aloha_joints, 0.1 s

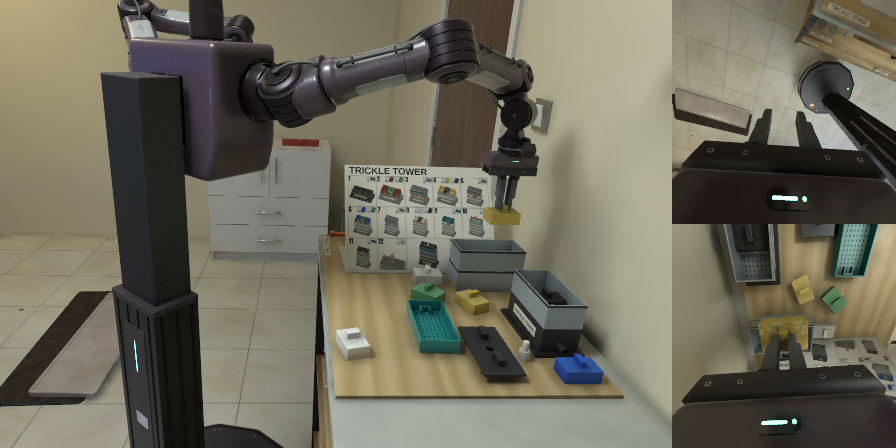R joints 133 62 -148 75 -77 23 -129, 481 -527 255, 0 1 -100, -71 70 0, 11. L joints 148 57 -131 126 -82 28 117, 384 258 335, 0 0 -100, -55 -83 0, 34. Torso joints 853. Base. Camera -642 -909 584, 74 58 -34, 63 -78 5
[2.581, 0.995, -2.284, 2.203, -1.431, 0.497, 2.038, 0.31, 2.327, 1.079, -2.583, 1.310, -1.344, 0.406, -2.256, 0.10, 0.853, 0.000, 0.000, 0.000]

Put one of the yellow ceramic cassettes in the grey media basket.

[2.581, 0.994, -2.284, 2.202, -1.431, 0.498, 2.038, 0.31, 2.230, 1.176, -2.491, 1.188, -1.374, 0.331, -2.407, 0.00, 0.852, 0.000, 0.000, 0.000]
